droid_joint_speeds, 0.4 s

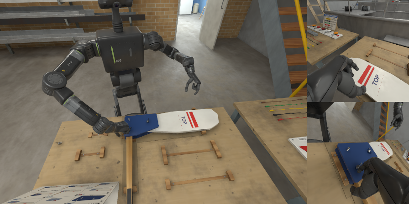R joints 86 31 -126 79 -37 46 82, 418 -119 73, 0 0 -100, -39 92 0, 28, tips 15 18 125, 13 79 126, 6 44 74, -10 40 66, -21 39 59. L joints -41 43 40 132 51 -55 59, 328 412 214, 37 -46 -81, -77 -64 1, 32, tips 15 -14 124, 15 -79 125, 6 -44 75, -10 -41 66, -21 -39 60. Torso joints 365. Base. Camera 968 -92 863, -68 23 -70, 32 95 0

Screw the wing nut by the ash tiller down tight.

[0.08, 0.04, -0.03, 0.14, -0.03, -0.05, 0.08, 0.74, 0.000, 0.000, 0.000, 0.001, -0.006, 0.000, 0.000, 0.000, 0.000, 0.000, 0.000, 0.000, 0.000, 0.000, 0.000, 0.00, 0.00, 0.00, 0.00, 0.00, 0.00, 0.00, 0.67, 0.000, 0.000, 0.000, 0.000, 0.000, 0.000, 0.000, 0.000, 0.000, 0.000, 0.000, 0.000, 0.000, 0.000, 0.000, 0.000, 0.000, 0.000, 0.000]
